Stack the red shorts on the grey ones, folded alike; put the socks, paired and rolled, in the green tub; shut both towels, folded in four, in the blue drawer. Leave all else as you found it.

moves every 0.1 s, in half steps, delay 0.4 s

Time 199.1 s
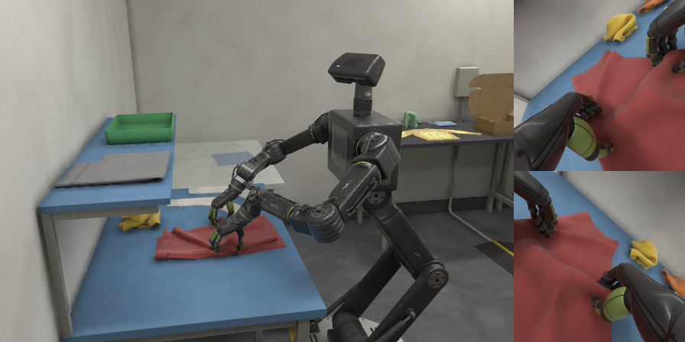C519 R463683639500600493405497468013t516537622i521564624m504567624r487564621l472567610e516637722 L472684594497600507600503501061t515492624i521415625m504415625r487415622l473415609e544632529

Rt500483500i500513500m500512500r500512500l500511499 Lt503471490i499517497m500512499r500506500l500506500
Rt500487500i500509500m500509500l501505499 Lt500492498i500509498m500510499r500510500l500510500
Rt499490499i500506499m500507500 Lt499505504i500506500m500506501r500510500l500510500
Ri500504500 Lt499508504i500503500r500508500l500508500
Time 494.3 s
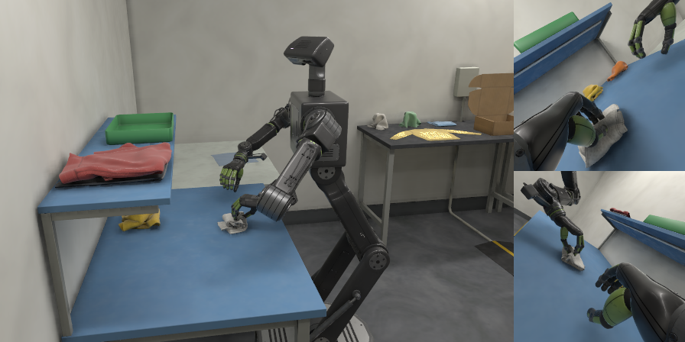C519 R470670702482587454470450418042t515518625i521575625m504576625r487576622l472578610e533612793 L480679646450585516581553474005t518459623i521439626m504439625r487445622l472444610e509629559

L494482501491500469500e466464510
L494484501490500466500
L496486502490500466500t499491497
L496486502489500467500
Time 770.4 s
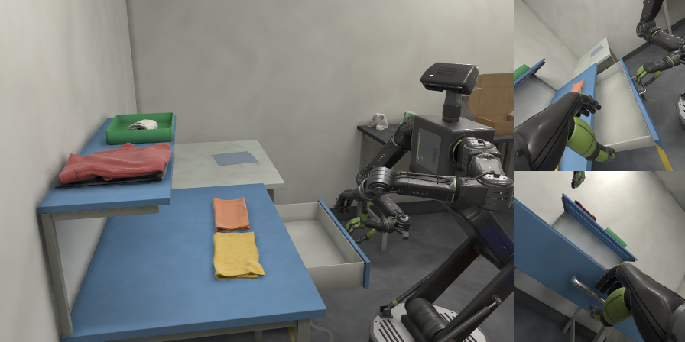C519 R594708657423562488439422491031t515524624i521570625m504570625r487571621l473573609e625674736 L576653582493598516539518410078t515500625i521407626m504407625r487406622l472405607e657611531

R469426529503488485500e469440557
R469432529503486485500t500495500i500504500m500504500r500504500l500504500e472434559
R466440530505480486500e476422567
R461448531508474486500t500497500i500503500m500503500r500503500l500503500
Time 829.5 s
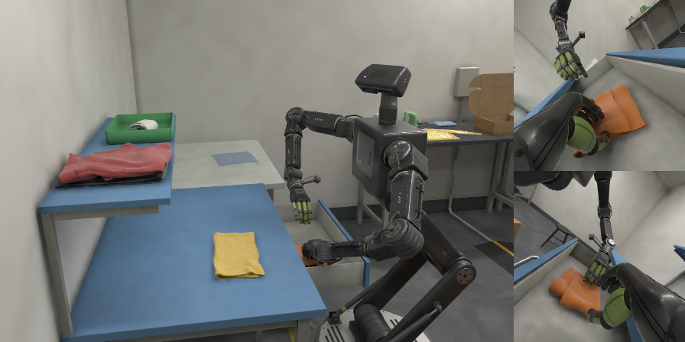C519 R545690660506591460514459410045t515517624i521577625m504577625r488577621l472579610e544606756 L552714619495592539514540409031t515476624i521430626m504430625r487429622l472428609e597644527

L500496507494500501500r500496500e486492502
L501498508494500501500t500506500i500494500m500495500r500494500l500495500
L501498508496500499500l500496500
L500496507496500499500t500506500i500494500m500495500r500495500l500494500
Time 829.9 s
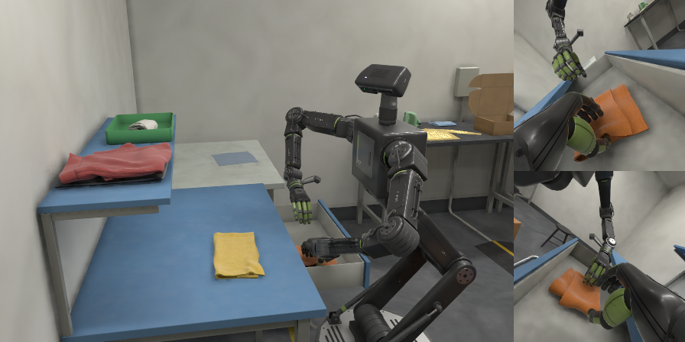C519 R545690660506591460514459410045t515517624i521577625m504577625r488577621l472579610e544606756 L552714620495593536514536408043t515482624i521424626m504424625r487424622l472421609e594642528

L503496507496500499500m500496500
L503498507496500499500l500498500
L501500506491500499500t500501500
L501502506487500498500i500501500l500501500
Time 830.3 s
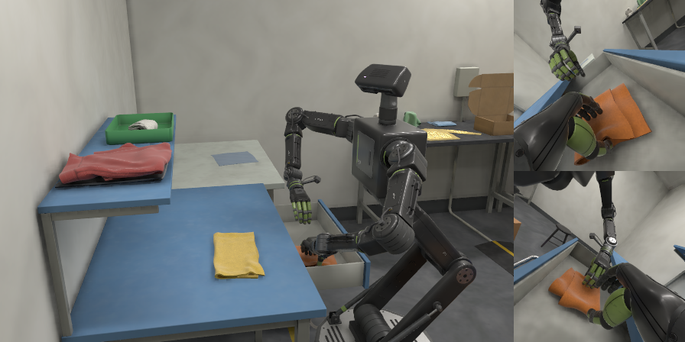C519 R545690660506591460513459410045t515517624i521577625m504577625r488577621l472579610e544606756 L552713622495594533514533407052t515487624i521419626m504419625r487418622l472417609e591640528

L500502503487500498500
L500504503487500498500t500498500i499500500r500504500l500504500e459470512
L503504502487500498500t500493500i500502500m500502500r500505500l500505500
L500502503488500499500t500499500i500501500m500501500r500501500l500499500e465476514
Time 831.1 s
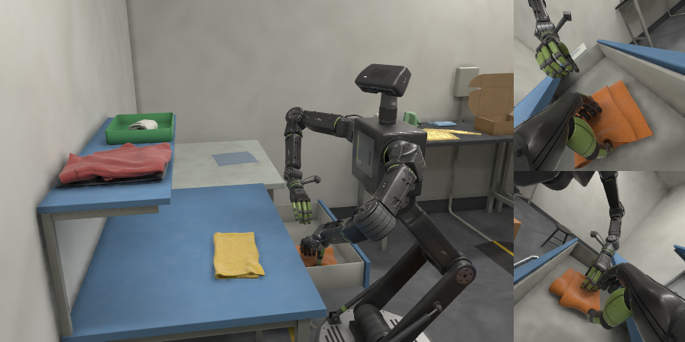C519 R545690660506591460514459410045t515517624i521577625m504577625r488577621l472579610e544606756 L551715623497598519514520403061t515491624i521415626m504415625r487416622l472415609e578632532

hold
hold
hold
L503500500
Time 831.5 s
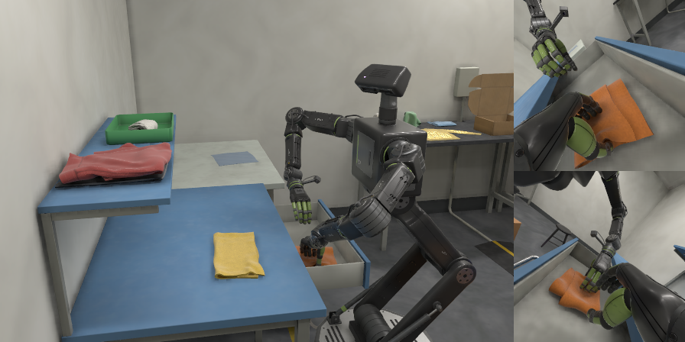C519 R545690660506591460514459410045t515517624i521577625m504577625r488577621l472579610e544606756 L551715623498599515514515402059t515490624i521416626m504416625r487416622l472413609e576630533

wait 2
L502500501i500501500m500501501r500501500l500501500
L502502501i500500499r500504500l500504500
L502502504t501486499i500507500m500504500r500506500l500506500
L502500504t502470495i499514499m500508498
L502500504t504456487i499523497m500513497r500505500l500503500
L501500506t503465487i499522495m500514497r500508500l500506500
L501500506t501484495i500515497m500511499r500511500l500510500
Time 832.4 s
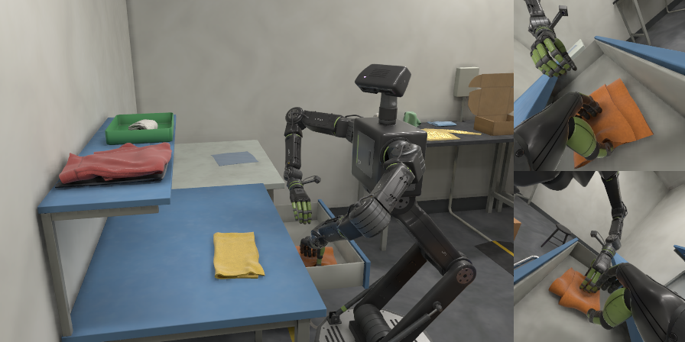C519 R545690660506591460514459410045t515517624i521577625m504577625r488577621l472579610e544606756 L551715623498599515514515402059t515490624i521416625m504416626r487416622l472414610e575630533

L500498503t500495500i500511498r500509500l500509500
L500498503t499502502i500507499m500503500r500504500l500504500
L501500506t498513504i501500500m500498501r500498500l500498500
L501500506t497521504i501495500m500495501r500495500l500495500
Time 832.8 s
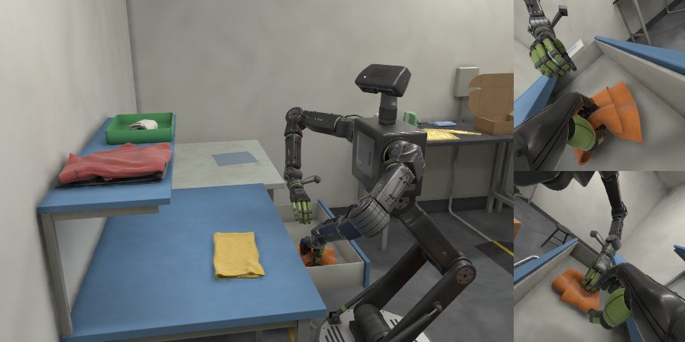C519 R545690660506591460513459410045t515517624i521577625m504577625r488577621l472579610e544606756 L551715624498599515514515402014t517457618i520430624m504427623r487423622l472420610e575631534

L499498504i501496501m500497502r500497500l500497500
L501498506t498514502i500496501m500498501
L501498506497500500500t500503501m500499501r500503500l500503500
L501498506t501490499i500503500m500501500r500505500l500505500
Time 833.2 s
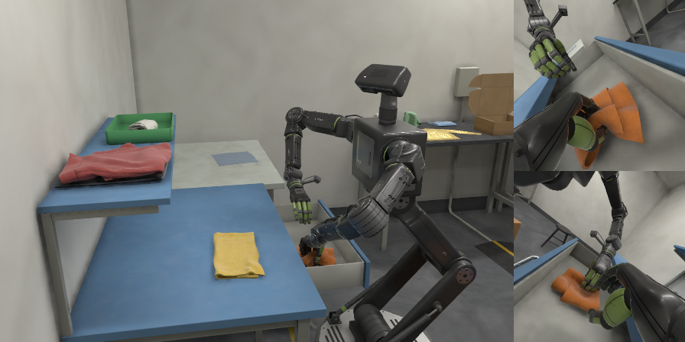C519 R545690660506591460514459410045t515517624i521577625m504577625r488577621l472579610e544606756 L551715625498599515514515402016t517462621i520431625m504431624r487430622l472428610e574631534

L500500507t502476495i500509498m500504499
L500500507t504464488i499516496m500508497
Lt504465485i499519494m501510497r500503500l501502500
L502498501t502479491i499514496r500504500l501503500
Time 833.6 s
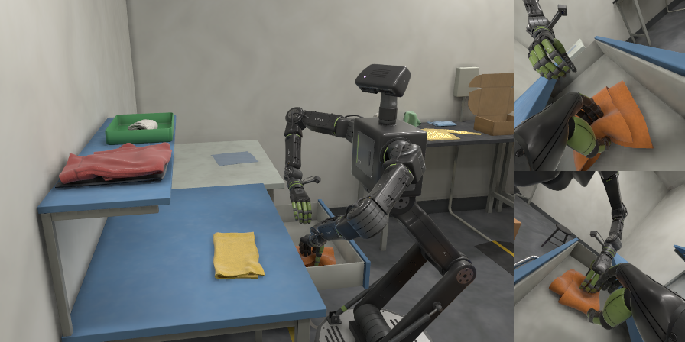C519 R545690660506591460514459410045t515517624i521577625m504577625r488577621l472579610e544606756 L551715626498599515514515402038t514481624i521427625m504428625r487427622l472425610e574632535

Lt501490497i500510498m500505500l500504500
Lt500496499i500507499m500503500r500504500l500504500
Lt500499500i500505499r500504500
Lt500500501i500505500m500502500r500504500l500502500
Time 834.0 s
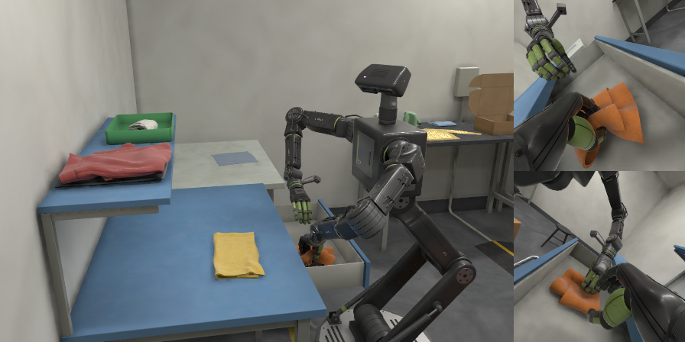C519 R545690660506591460514459410045t515517624i521577625m504577625r488577621l472579610e544606756 L551715628498599514514514402012t516459620i521433624m504432624r487432622l472430610e574633535

Lt499502501i500503500
Lt499502501i500502500m500501500
Li500502499m500501500r500503499l500502500
Lt499500500
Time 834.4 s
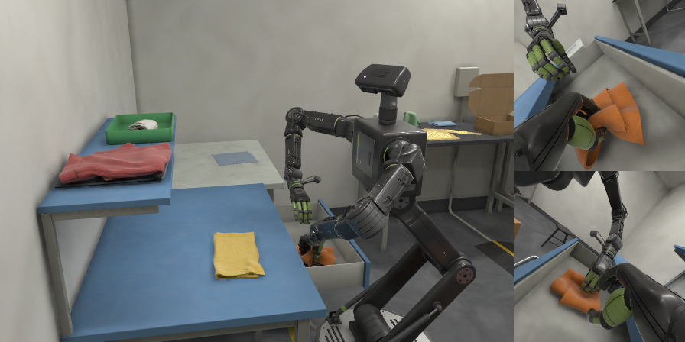C519 R545690660506591460514459410045t515517624i521577625m504577625r488577621l472579610e544606756 L551715628498599514514514402014t516462622i521433625m504433625r487435622l472434610e574632535

Lt499500500i500501500
L502500501497500500500t499501500r500501500l500499500
L502500501494500498500t499503500i501500500r500498500l500497500
L502498501494500498500t500499500i500501500r500501500l500499500
L502498501493500500500t500492498i500504499m500502500
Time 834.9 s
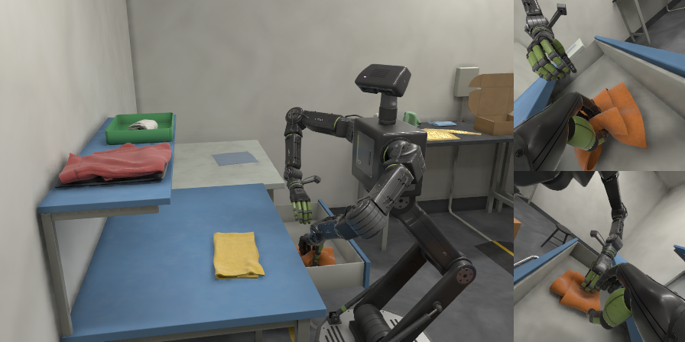C519 R545690660506591460513459410045t515517624i521577625m504577625r488577621l472579610e544606756 L551715628498599514514514402018t516467624i521433625m504434625r487437622l472437610e574632535

L502498501493500500500t501485496i500507498m500503499
L502496501496500499500t501485496i500508498m500504499
L503496500496500499500l500501500
L502496501496500499500
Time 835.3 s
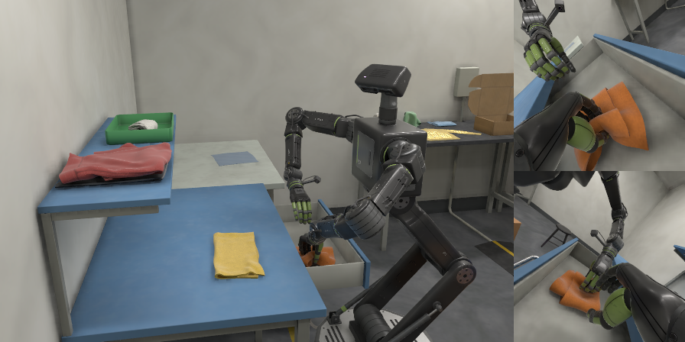C519 R545690660506591460514459410045t515517624i521577625m504577625r488577621l472579610e544606756 L551715628499599511514511402021t515470624i521433625m504434625r487437622l472435610e573633536

Lt501489496r500502500
L500498500i500507498m500504499l501501500
L502490501
L502478501502500501500
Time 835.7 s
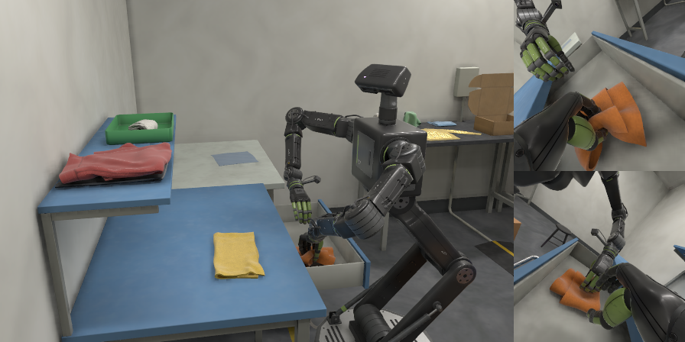C519 R545690660506591460514459410045t515517624i521577625m504577625r488577621l472579610e544606756 L551714628499600507514507401014t516464623i521435625m504435625r487438622l472436610e573633536

L500472503504500501500
L501470506504500501500
L501468506504500501500
L500468503504500501500
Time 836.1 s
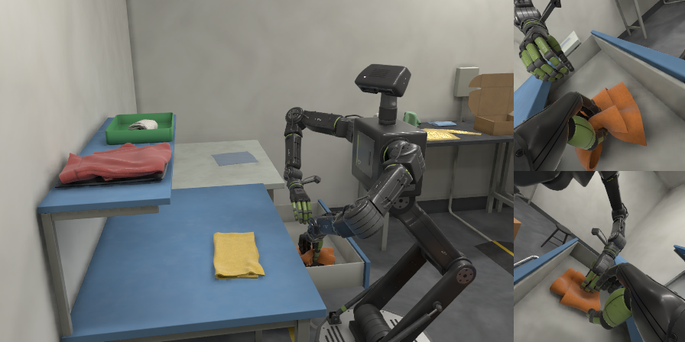C519 R545690660506591460514459410045t515517624i521577625m504577625r488577621l472579610e544606756 L551713628499600506514506401013t516464623i521435625m504436625r487438622l473437610e572633536

L502468504504500501500
L502468504504500501500
L502468504504500501500
L499470504504500501500
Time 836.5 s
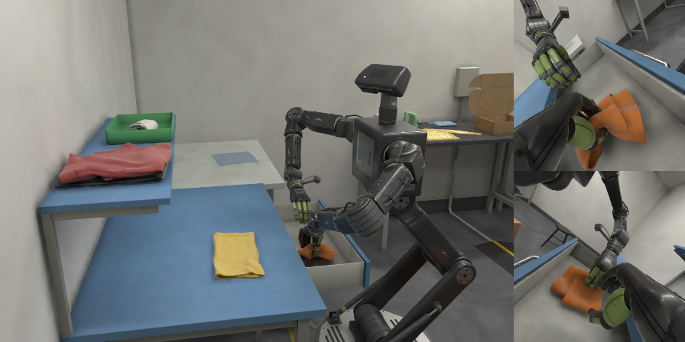C519 R545690660506591460514459410045t515517624i521577625m504577625r488577621l472579610e544606756 L551707629499600509514509401013t516464623i521435625m504436625r487439622l473437610e573630535

L500478503
L502488501503500500500
hold
hold
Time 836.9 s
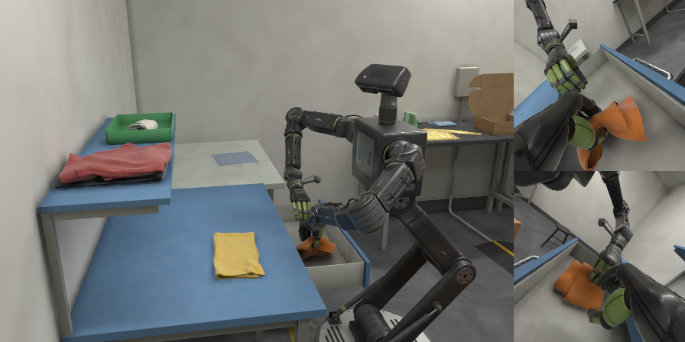C519 R545690660506591460513459410045t515517624i521577625m504577625r488577621l472579610e544606756 L551700630498599512514512402013t516463623i521435625m504436625r487439622l473437610e574627533

hold
hold
hold
R498490516t500499500i500501500m500501500r500501500l500501499 L502488504
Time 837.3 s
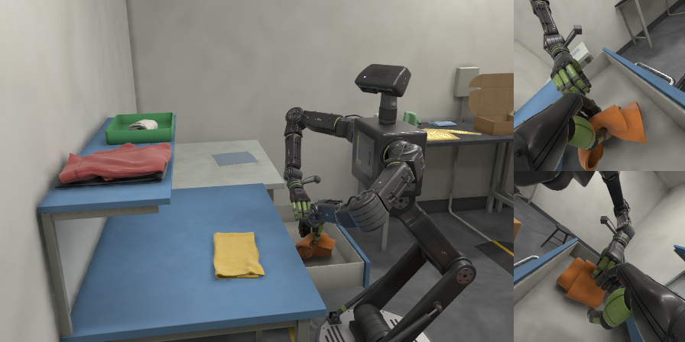C519 R545690660506591460513459410045t515517624i521577625m504577625r488577621l472579610e544606756 L550698630498599514514514402013t516463623i521435625m504436625r487439622l473437610e574626533

R497480532502500501500t500498500i500502500m500502500r500502500l500502499e520476520 L503476507497500500500
R496476539e534482535 L503472507
R496478539503500500500t500497500i500502500m500502500r500502500l500503500e539490538 L501472506497500500500
R496478539e542494538 L500472507497500500500
R496478536504500501500i500502500m500502500r500502500e541494535 L501472508497500500500
R496480536e543498533 L501472508498500499500
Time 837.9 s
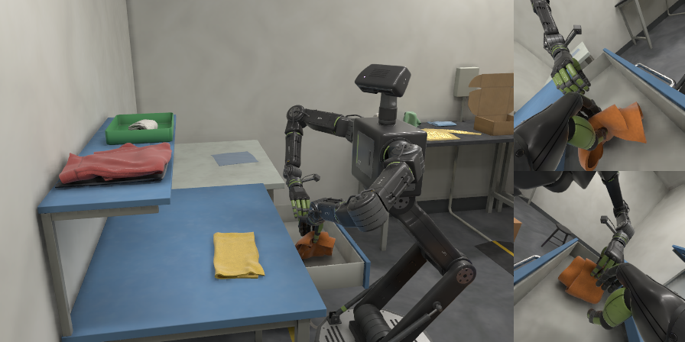C519 R544688663506591460514460410046t515516624i521577625m504578625r488578621l472580609e546603758 L550695631498599513514513402013t516463623i521435625m504436625r487439622l473437610e574625533

R495480538503500500500t501499500l500501500e544500532 L500472507498500499500
R495482541503500500500i500501500r500501500e545502530 L500472507497500500500
R496480539t500499500i500501500m500501500r500501500e543502526 L503472507497500500500
R495480538503500500500t500499500e541508522 L503474507497500500500
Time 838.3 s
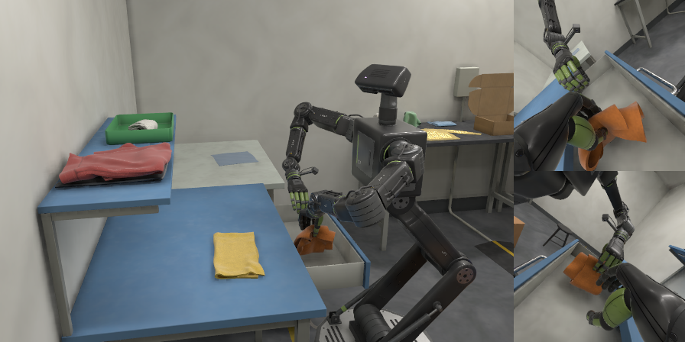C519 R543684672505592462513461409051t514514624i521579625m504580625r488580621l472583609e556602766 L550690632498599511514511402013t516463623i521435625m504436625r487439622l473437610e572623534

R495480538t500499500i500501500m500501500r500501500l500501500e542512520 L500474507498500499500
R495482538t500499500e545514523 L500474507498500499500
R496482539502500501500t500499500i500501500m500501500r500501500e546518521 L500472507497500500500
R496482539t500499500e543518516 L501472508496500499500
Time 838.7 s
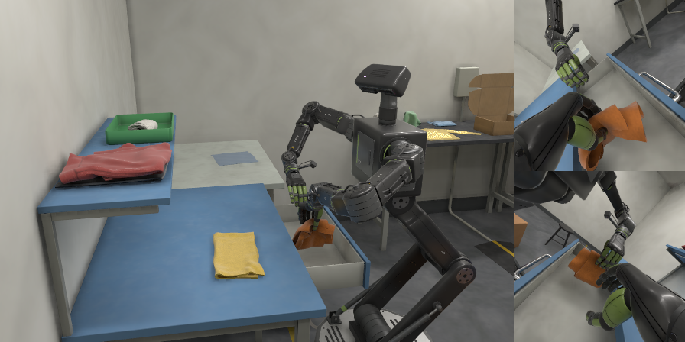C519 R542680680505593463513463408052t515513624i521581625m504581625r488581621l472584609e566603773 L550685634498600509514509402013t516463623i521435625m504436625r487439622l473437610e570620535

R495482538503498500500t500499500i500501500m500501500r500501500l500501500e537518514 L501474508
R494482540t500499500i500501500 L501474508
R496484536503500500500 L501476508498500499500
R498490520 L502484504e490482510
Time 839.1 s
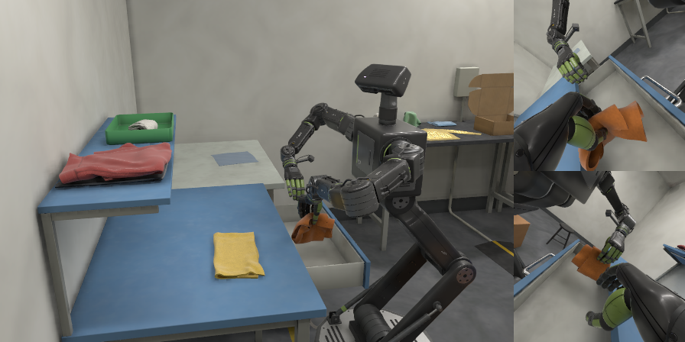C519 R540676690505593464513464408054t515512624i521582625m504582625r487582621l472585609e576606778 L550679636499600507515507401013t516464623i521435625m504436625r487439622l473437610e568616536

R501496506
R501498498
hold
L501498498
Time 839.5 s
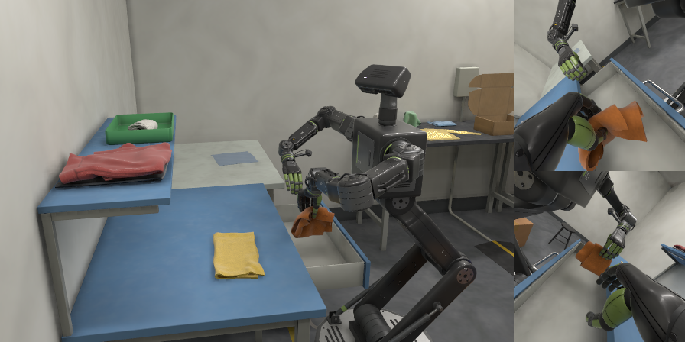C519 R539673699505594466514465407056t515511624i521582625m504583625r487583621l472586609e584610781 L549673638500600505515505401013t516464623i521435625m504436625r487439622l473437610e565614538

hold
hold
R502498497
hold
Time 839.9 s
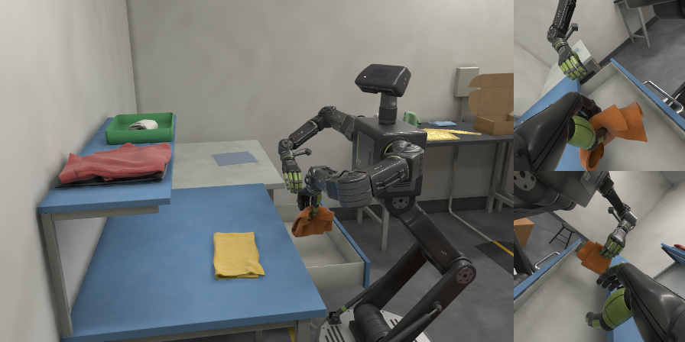C519 R538672700505594466514466407056t515511624i521583625m504583625r487583621l472586609e584609781 L549673638500600505515505401013t516464623i521435625m504436625r487439622l473437610e565612538

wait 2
L504500481497500500500
L507502463494500501500
L509504457493500500500
L508504459493500500500
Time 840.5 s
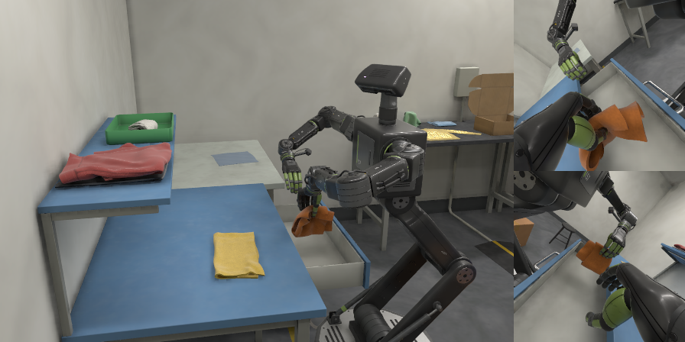C519 R538673700505594466514466407056t515511624i521583625m504583625r487583621l472586609e584609781 L549673638500600505515505401013t516464623i521435625m504436625r487439622l473437610e565612538

L506506460493500500500
L508508461492500497500
L508510461492500497500
L507510463493500500500
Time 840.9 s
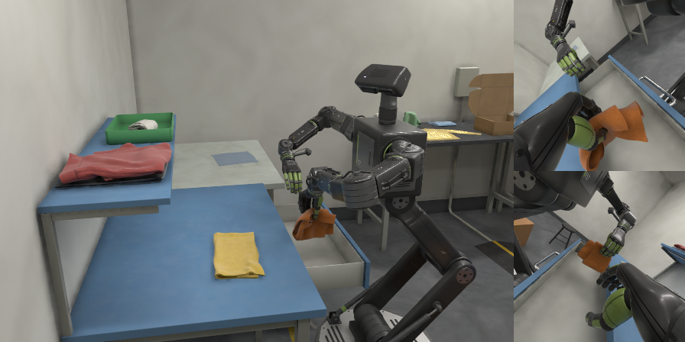C519 R538673700505594466514466407056t515511624i521583625m504583625r487583621l472586609e584609781 L550673632500600502515502401013t516464623i521435625m504436625r487439622l473437610e569611535

L507512463491500499500
L507514463490500497500
L505516462488500499500
L507520463490500500500
